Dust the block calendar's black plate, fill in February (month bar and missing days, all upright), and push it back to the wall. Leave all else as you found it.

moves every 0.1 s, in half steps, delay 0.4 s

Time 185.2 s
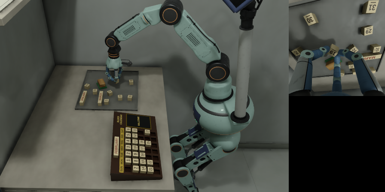C537 R466721582499600500438499422018t500470648i508506647m491506647e538611565

R544494384496476501500
R544494384496478501500
R544496384497478501500
R546498385498478499500
R544500384496478501500
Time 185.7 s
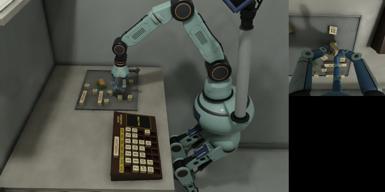C537 R477717552498600499454498411018t500470648i508506647m491506647e548603554

R544502382496476501500
R544504384497476501500
R544506384497478501500
R544506384497478501500
R543508388496478501500
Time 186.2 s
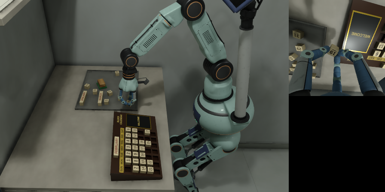C537 R489716520498600496474496404018t500470648i508506647m491506647e555599545

R539510399496480501500
R531510415497484501500
R523512440497488501500
R512512464
R505506485498498499500
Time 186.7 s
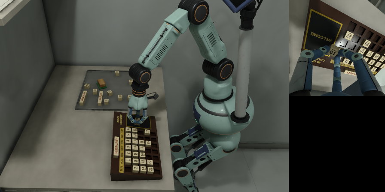C537 R502718488497600494496494400018t500470648i508506647m491506647e556600534

R501502496
hold
hold
R497510501500496500500
R496518501500494500500
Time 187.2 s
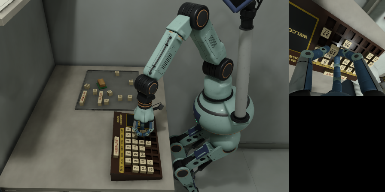C537 R507721473497600493505493400018t500470648i508506647m491506647e556603527

R496518501
R496514501
R497510501
R498508499
R497504503
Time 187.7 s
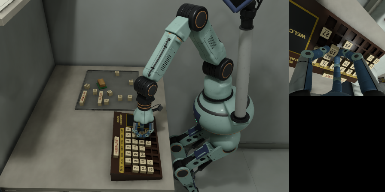C537 R507723473497600492508493401018t500470648i508506647m491506647e555604526

R494502504501500503500
R499504502506500508500
R503508497510502514500
R506508496509502518500
R506508496504502518500
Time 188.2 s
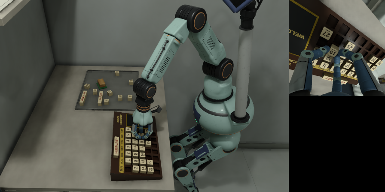C537 R506725474497600493508493401018t500470648i508506647m491506647e553605526

R505504498502500511500
hold
hold
hold
Rt500497499i502501500m498501500
